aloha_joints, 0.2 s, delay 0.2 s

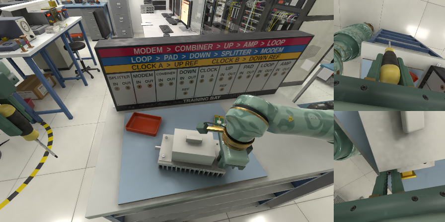R joints 75 56 -74 139 -143 120 145, 334 -206 79, 0 0 -100, 97 -26 0, 10. L joints 159 57 -135 119 152 -102 173, 394 291 265, 0 0 -100, 100 4 0, 29. Torso joints 303. Base. Head -7 44. Camera 161 -10 492, 71 -9 -70, -12 -99 0
[2.771, 0.988, -2.356, 2.084, 2.650, -1.784, 3.013, 0.26, 1.302, 0.971, -1.297, 2.421, -2.491, 2.093, 2.526, 0.09, 0.303, 0.000, 0.000, 0.000, -0.124, 0.770]

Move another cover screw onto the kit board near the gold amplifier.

[2.772, 0.988, -2.356, 2.084, 2.651, -1.784, 3.013, 0.00, 1.335, 0.973, -1.277, 2.423, -2.459, 2.121, 2.512, 0.00, 0.303, 0.000, 0.000, 0.000, -0.124, 0.770]
